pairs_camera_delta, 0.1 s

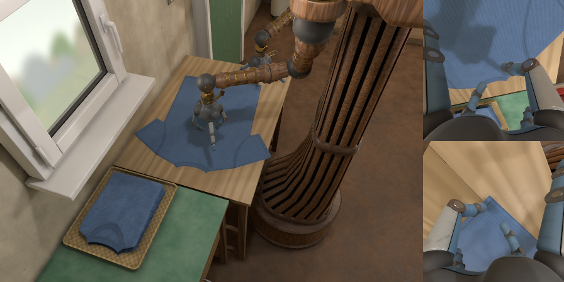R 283 -366 1945, 5 63 77, -26 76 -60, 51, tips 0 -35 179, 144 0 159, 0 36 179, -146 0 157. L -7 -67 1592, 6 63 77, 99 -14 4, 53, tips 0 35 179, 142 0 162, 0 -38 178, -145 0 158. Base. Camera 2135, -6 -63 -77

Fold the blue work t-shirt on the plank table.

R: position x=+1 y=+1 z=+1 grip=-8 thumb thumb_x=+0 thumb_y=+4 thumb_z=-1 index index_x=+1 index_y=+0 index_z=-1 middle middle_x=+0 middle_y=-6 middle_z=-2 ring ring_x=+1 ring_y=+0 ring_z=+1 | L: position x=+1 y=+0 z=+0 rotation rx=-0.1 ry=+0.2 rz=+0.3 grip=-6 thumb thumb_x=+0 thumb_y=-2 thumb_z=+0 index index_x=+4 index_y=+0 index_z=-4 middle middle_x=+0 middle_y=+4 middle_z=+0 ring ring_x=-1 ring_y=+0 ring_z=-1
